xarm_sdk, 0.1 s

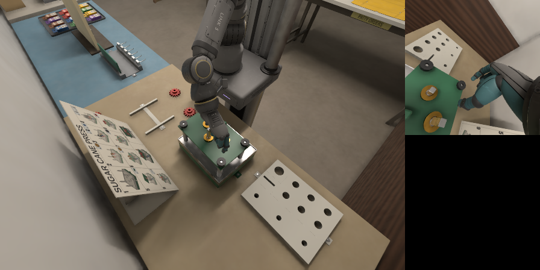R 418 279 239, 0 0 -100, 31 95 0, 35, tips 12 6 105, 13 72 105, 5 37 62. Base. Camera 654 456 718, -38 -40 -83, -71 70 -1
arm.set_servo_cartesian([418.1, 278.7, 238.7, -179.9, -0.1, 162.0])
arm.set_gripper_position(373)
arm.move_thumb(12.4, 6.5, 104.6)
arm.move_index(13.0, 72.4, 105.5)
arm.move_middle(5.1, 36.6, 62.1)
base.move(0.0, 0.0, 0.0)

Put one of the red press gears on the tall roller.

arm.set_servo_cartesian([390.5, 210.7, 246.3, -179.9, 0.0, 167.0])
arm.move_thumb(12.3, 5.9, 104.9)
arm.move_index(13.0, 72.7, 105.5)
arm.move_middle(5.1, 36.6, 62.6)
base.move(0.0, -0.1, 0.0)
